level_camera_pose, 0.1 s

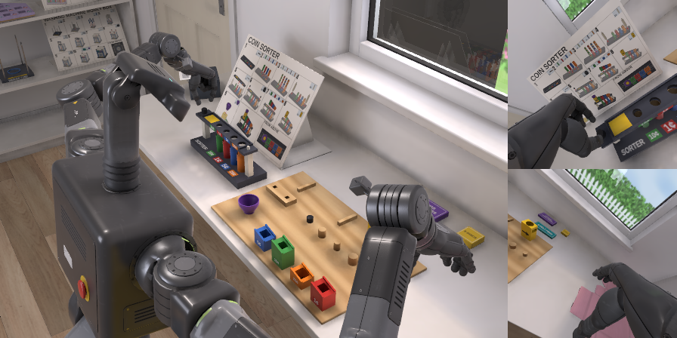R 268 711 741, 0 100 0, 85 0 53, 96, tips 15 -12 123, 21 106 124, 4 106 125, -13 107 122, -28 104 102. L -175 823 1647, 0 100 0, -85 0 -53, 15, tips 15 -25 125, 16 -67 126, 7 -43 74, -10 -40 65, -22 -40 59. Base. Camera 985, -2 55 84, 100 3 0
R567678435500600500585500553096t500500500i500500500m500500500r500500500l500500500 L456706662500600500415500447015t500500500i500500500m500500500r500500500l500500500 B500500500

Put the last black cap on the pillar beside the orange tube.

L463702653500600500415500447022t500504500i500495499r500500501
